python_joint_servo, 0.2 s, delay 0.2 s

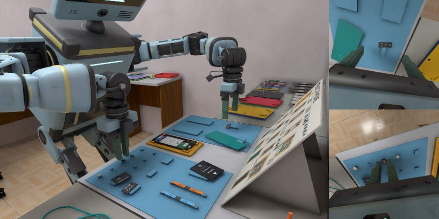R joints 121 47 -97 126 83 -84 82, 415 -180 785, 0 0 -100, 5 100 0, 16. L joints 132 36 -106 83 -82 80 -135, 598 230 821, 0 0 -100, 0 100 0, 100. Torso joints 311. Base. Camera 854 -558 1098, -56 77 -31, 82 58 -5
right.servo_j([2.107, 0.817, -1.691, 2.194, 1.452, -1.463, 1.434])
right.gripper.move(0.016)
left.servo_j([2.296, 0.631, -1.844, 1.448, -1.427, 1.402, -2.355])
left.gripper.move(0.100)
torso.move(0.311)
base.move(0.000, 0.000, 0.000)

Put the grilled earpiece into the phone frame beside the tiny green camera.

right.servo_j([2.090, 0.813, -1.699, 2.190, 1.431, -1.454, 1.437])
